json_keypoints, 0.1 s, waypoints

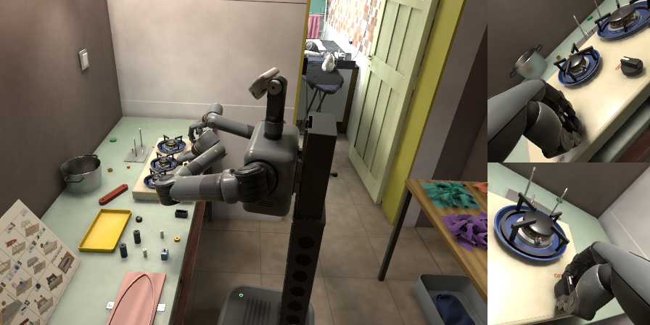R 490 -521 894, 4 -1 -100, 92 -40 4, 24, tips 16 25 123, 25 66 125, 6 64 124, -14 43 56. L 432 -190 902, 1 -1 -100, -100 5 -1, 24, tips 16 -26 123, 25 -67 124, 6 -66 124, -14 -42 56. Base. Camera -32 1130 1762, 14 -86 -50, -98 -18 4
{"right": {"points": [485.4, -520.5, 1013.6, 470.0, -512.6, 892.9, 510.3, -530.1, 894.6], "thumb": [15.6, 24.5, 123.4], "index": [25.2, 65.9, 124.8], "middle": [5.6, 63.9, 124.2], "ring": [-13.6, 42.8, 55.7]}, "left": {"points": [430.6, -188.9, 1022.0, 410.1, -189.0, 901.8, 453.9, -191.2, 902.3], "thumb": [16.1, -26.2, 122.8], "index": [25.3, -67.0, 124.4], "middle": [5.6, -66.1, 124.0], "ring": [-13.5, -42.5, 56.3]}, "base": [0.0, 0.0, 0.000]}

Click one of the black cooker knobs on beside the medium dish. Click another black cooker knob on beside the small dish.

{"right": {"points": [486.7, -521.0, 1012.5, 478.1, -516.1, 892.1, 504.5, -527.5, 893.2], "thumb": [20.1, 54.4, 113.4], "index": [24.2, 49.1, 119.1], "middle": [5.6, 51.9, 119.2], "ring": [-13.7, 42.7, 55.7]}, "left": {"points": [432.5, -189.1, 1026.5, 418.3, -188.9, 906.4, 448.0, -190.5, 906.6], "thumb": [22.6, -63.2, 106.8], "index": [23.4, -46.1, 117.0], "middle": [5.6, -48.6, 116.0], "ring": [-13.4, -42.1, 56.3]}, "base": [-0.2, 0.0, 0.001]}
